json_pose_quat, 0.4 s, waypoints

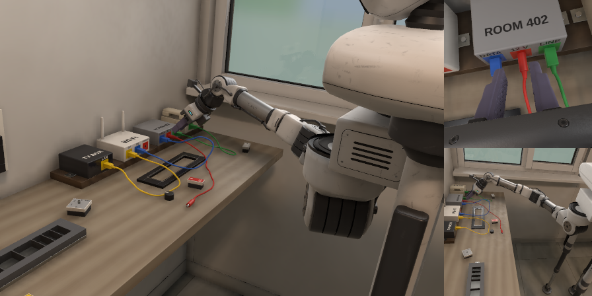R 900 -396 82, 68 9 -73, 13 -99 0, 28. Base. Camera 78 659 519, 49 -80 -35, -83 -55 8
{"arm": {"position": [0.900, -0.396, 0.082], "rotation": [0.023, -0.928, -0.060, -0.367], "gripper": 0.028}, "base": [0.000, 0.000, 0.000]}

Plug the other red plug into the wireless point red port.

{"arm": {"position": [0.798, -0.309, 0.089], "rotation": [0.115, -0.889, -0.266, -0.355]}}
